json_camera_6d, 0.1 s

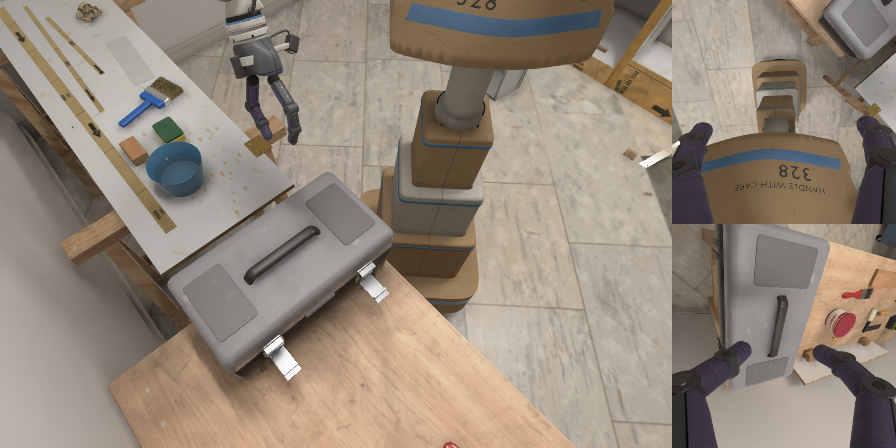R -95 -151 701, 22 84 49, 67 23 -71, 55, tips 0 -38 146, 0 34 146. L 257 -312 556, 1 50 87, -100 -6 4, 126, tips 0 75 146, 0 -74 147. Camera 894, 0 -50 -87
{"right": {"position": [-0.095, -0.151, 0.701], "rotation": [0.711, -0.484, 0.511, 0.667, 0.232, -0.708], "gripper": 0.055, "thumb": [0.000, -0.038, 0.146], "index": [0.000, 0.034, 0.146]}, "left": {"position": [0.257, -0.312, 0.556], "rotation": [-0.074, 0.867, -0.493, -0.997, -0.061, 0.042], "gripper": 0.126, "thumb": [0.000, 0.075, 0.146], "index": [0.000, -0.074, 0.147]}}

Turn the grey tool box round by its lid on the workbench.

{"right": {"position": [-0.093, -0.130, 0.705], "rotation": [0.807, -0.390, 0.443, 0.549, 0.219, -0.807], "gripper": 0.033, "thumb": [0.000, -0.032, 0.145], "index": [0.000, 0.027, 0.145]}, "left": {"position": [0.257, -0.313, 0.556], "rotation": [-0.074, 0.866, -0.494, -0.997, -0.061, 0.042], "gripper": 0.126, "thumb": [0.000, 0.075, 0.146], "index": [0.000, -0.074, 0.147]}}
